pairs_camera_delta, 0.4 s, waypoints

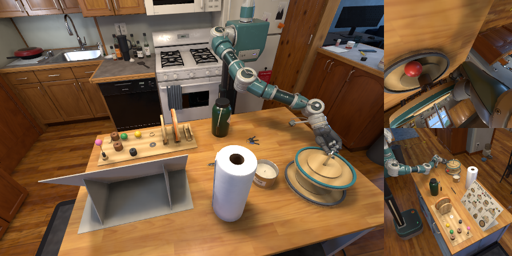R 551 126 713, -27 79 -55, 78 52 36, 0, tips -6 43 119, 21 41 122, 5 56 127, -10 43 55, -22 42 51. Base. Camera 667, -4 -77 -64

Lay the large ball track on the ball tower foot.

position x=+1 y=+27 z=+24 rotation rx=-0.2 ry=-0.2 rz=+0.1 thumb thumb_x=+22 thumb_y=+27 thumb_z=-10 index index_x=-4 index_y=-11 index_z=-6 middle middle_x=+0 middle_y=-18 middle_z=-9 ring ring_x=+0 ring_y=+0 ring_z=+0 little little_x=+1 little_y=-2 little_z=+2 | base forward=+0 left=+0 turn_left=+0.0
